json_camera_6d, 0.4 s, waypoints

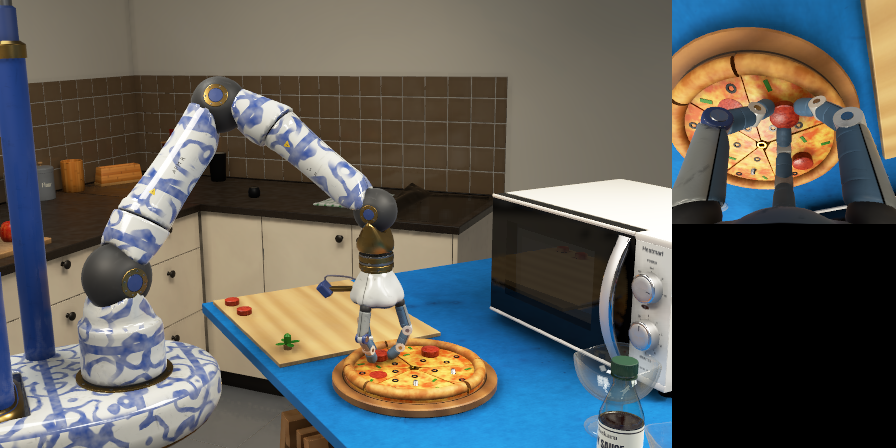R 73 222 1424, 3 97 22, 55 -20 81, 26, tips 0 -20 146, 18 10 146, -19 11 146. Base. Camera 579, -2 -97 -22
{"arm": {"position": [0.073, 0.222, 1.424], "rotation": [-0.836, -0.098, 0.540, 0.548, -0.203, 0.811], "gripper": 0.026, "thumb": [0.000, -0.020, 0.146], "index": [0.018, 0.010, 0.146], "middle": [-0.019, 0.011, 0.146]}, "base": [0.000, 0.000, 0.000]}

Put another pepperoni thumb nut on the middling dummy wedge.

{"arm": {"position": [0.073, 0.220, 1.427], "rotation": [-0.082, -0.222, 0.972, 0.996, -0.049, 0.073], "gripper": 0.011, "thumb": [0.000, -0.009, 0.142], "index": [0.004, 0.004, 0.139], "middle": [-0.005, 0.005, 0.140]}, "base": [0.000, 0.000, 0.000]}
